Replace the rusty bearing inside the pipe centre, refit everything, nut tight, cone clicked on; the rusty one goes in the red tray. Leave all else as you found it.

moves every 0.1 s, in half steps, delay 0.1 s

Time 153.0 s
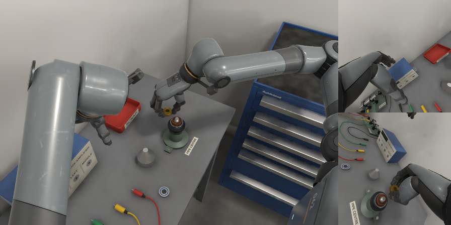C550 R498659387500600500404500470020t516529623i525564624m506567625r486543556e605623400 L456619341499600501584501446096t517513622i529394623m506393625r482393621e472598242

R424530504502418500500t503525491i499489496m500485494
R440556502500434502500t503524492
R454582504500446502500t503523493i499490497m500486495
R470600506502458502500
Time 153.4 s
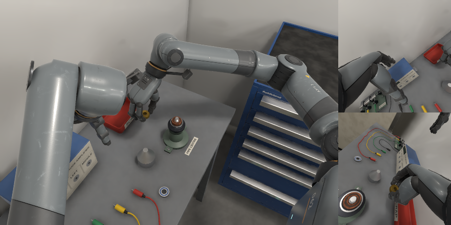C550 R482668388500600499435500424021t516529623i525564624m506567625r486543556e580633396 L456619341499600501584501446096t517513622i529394623m506393625r482393621e472598242

R482600504502466500500
R488586504502472500500e459524479
R492560501502482502500t502522493i499490497m500487495
R498538500502492502500i499491497
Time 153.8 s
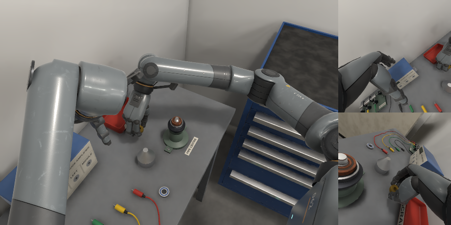C550 R478689388500600500456500410021t517529623i525565624m506567625r486543556e571639392 L456619341499600501584501446096t517513622i529394623m506393625r482393621e472598242

R500520500t502518494i499492497m500488495
R500508502t501515495i500494498m500490496
R500502500500500500500
Rt502519494i499493498m500489496
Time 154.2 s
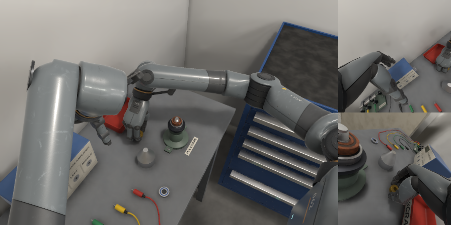C550 R479692388500600500457500410021t517528623i525565624m506566625r486543556e571640391 L456619341499600501584501446096t517513622i529394623m506393625r482393621e472598242

R500498500t502522493i499491498m500487495
Rt501511497i500495499m500493498
Rt500499500i500500499m500499500
Ri500501500m500501500
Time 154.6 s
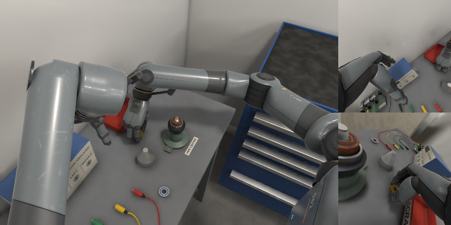C550 R478692389500600500457500410023t517526623i525565624m506567625r486543556e571640391 L456619341499600501584501446096t517513622i529394623m506393625r482393621e472598242

Rt500498500i500502500m500502500
Rt500499500i500503501m500503500
Rt500498500i500503500m500503500
Rt500497500
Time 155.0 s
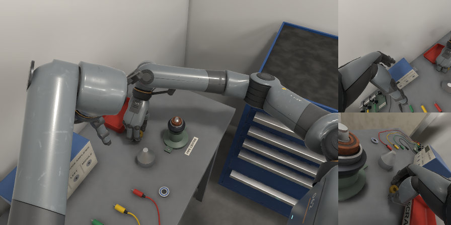C550 R478692389500600500457500410028t517525623i525568624m506570625r486543556e571640391 L456619341499600501584501446096t517513622i529394623m506393625r482393621e472598242

Rm500502500r500500501
Ri500502500r500499505
Rr500497506
R502490500r500498507
R502470500i500501500r500499506
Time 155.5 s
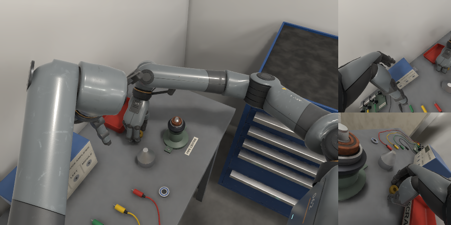C550 R479692388500600500457500410032t516522623i526571624m506572625r487541562e571640392 L456619341499600501584501446096t517513622i529394623m506393625r482393621e472598242

R504456499
R508456499
R508468499
R506484499
